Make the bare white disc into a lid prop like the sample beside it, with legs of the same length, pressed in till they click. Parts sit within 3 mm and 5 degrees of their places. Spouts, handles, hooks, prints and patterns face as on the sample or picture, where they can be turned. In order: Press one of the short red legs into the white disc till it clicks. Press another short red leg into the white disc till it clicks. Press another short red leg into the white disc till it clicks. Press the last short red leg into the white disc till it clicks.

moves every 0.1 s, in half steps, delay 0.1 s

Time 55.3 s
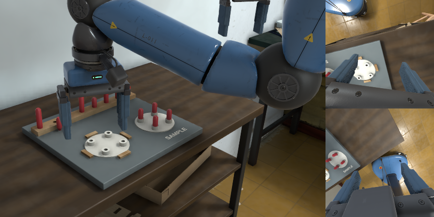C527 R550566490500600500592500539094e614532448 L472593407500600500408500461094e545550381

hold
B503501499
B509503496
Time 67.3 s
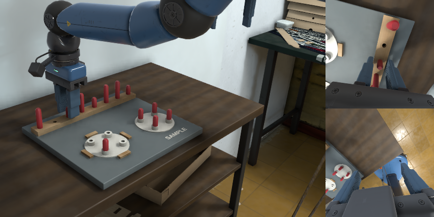C527 R546566505500600500594500534094e608532460 L446613461500600500423500564030e511537418

hold
hold
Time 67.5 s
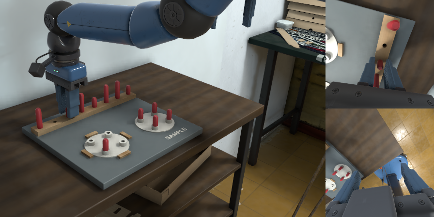C527 R546566505500600500594500534094e608532460 L446613461500600500423500564016e511537418

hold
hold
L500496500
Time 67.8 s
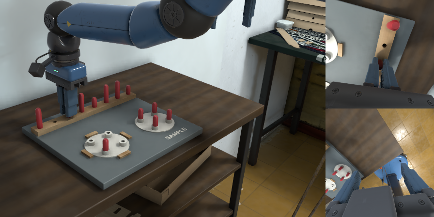C527 R546566505500600500594500534094e608532460 L446613461500600500423500564011e511537418

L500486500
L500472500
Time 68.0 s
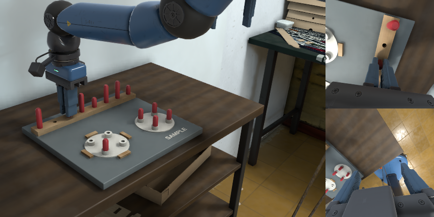C527 R546566505500600500594500534094e608532460 L446613461500600500423500564011e511537418

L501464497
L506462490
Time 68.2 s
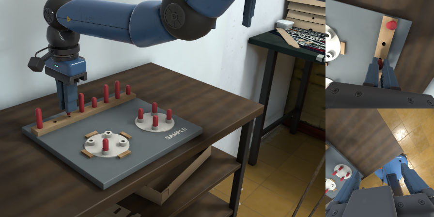C527 R546566505500600500594500534094e608532460 L446609461500600500423500564012e511537417

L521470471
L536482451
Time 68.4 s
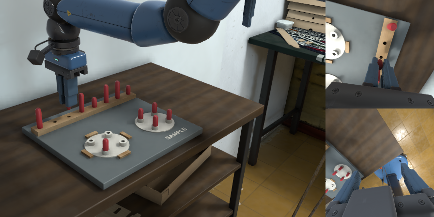C527 R546566505500600500594500534094e608532460 L447605460500600500423500564012e513538416

L546494432
L553498419
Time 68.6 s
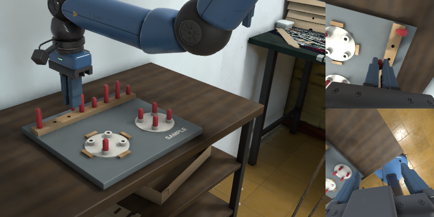C527 R546566505500600500594500534094e608532460 L452604454500600500423500564011e518542412

L553504419
L549510428
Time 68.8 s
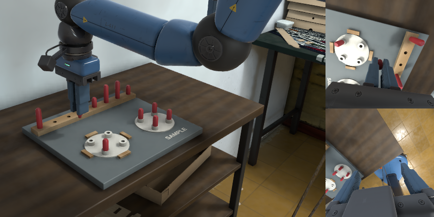C527 R546566505500600500594500534094e608532460 L458604444500600501423500564011e525546406

L536516451
L520516472
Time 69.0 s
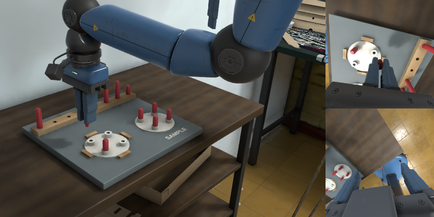C527 R546566505500600500594500534094e608532460 L463605437500600501423500564011e532549401

L507510487
hold
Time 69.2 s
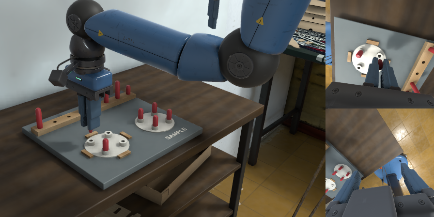C527 R546566505500600500594500534094e608532460 L464607435500600500423500564011e535550399

hold
L500498500
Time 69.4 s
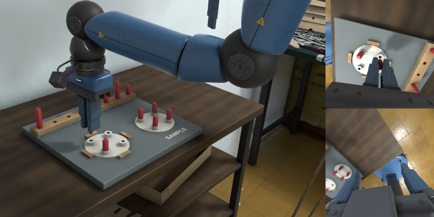C527 R546566505500600500594500534094e608532460 L464607435500600500423500564011e535550398

hold
hold
L500508500
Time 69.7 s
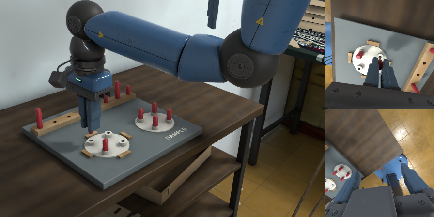C527 R546566505500600500594500534094e608532460 L464607435500600500423500564011e535550398

L500518500
L500518500
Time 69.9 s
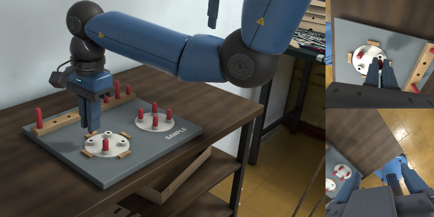C527 R546566505500600500594500534094e608532460 L464607435500600500423500564011e535550398

L500514500
L500514500
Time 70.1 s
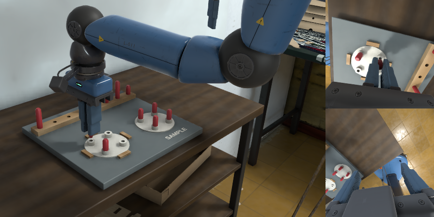C527 R546566505500600500594500534094e608532460 L464610435500600500423500564011e535550398

L500514500
L500516500
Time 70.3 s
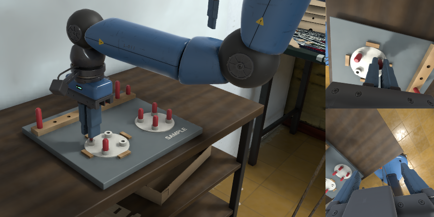C527 R546566505500600500594500534094e608532460 L464611435500600500423500564011e535550398

L502520499
L500522500
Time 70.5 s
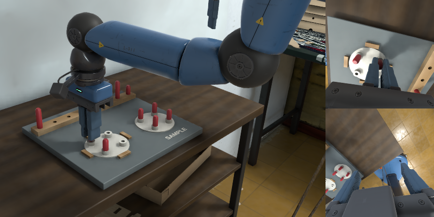C527 R546566505500600500594500534094e608532460 L464613435500600500423500564011e535550398

L502530499
L502534499
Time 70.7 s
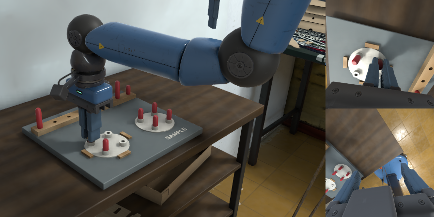C527 R546566505500600500594500534094e608531460 L464613435500600500423500564011e535550399

L502536499
L502528499
